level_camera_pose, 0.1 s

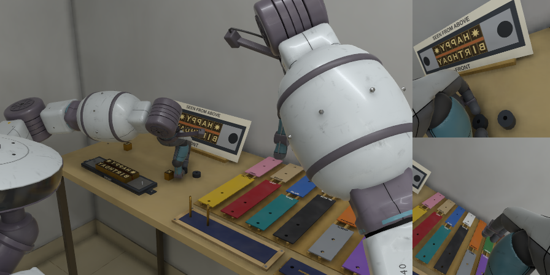R 176 275 670, 0 100 0, 64 0 77, 119, tips 21 -14 152, 30 130 154, 6 130 155. L -70 563 1083, 1 100 2, -13 2 -99, 14, tips 24 -34 133, 26 -82 135, 8 -55 93. Base. Camera 562, 0 38 92, 100 -1 0
R544569417500600500564500577119t500500500i500500500m500500500 L483641521501600502487502401014t500500500i500500500m500500500 B500500500

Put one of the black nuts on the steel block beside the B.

L483641521501600502487502401011t500499500i500504500
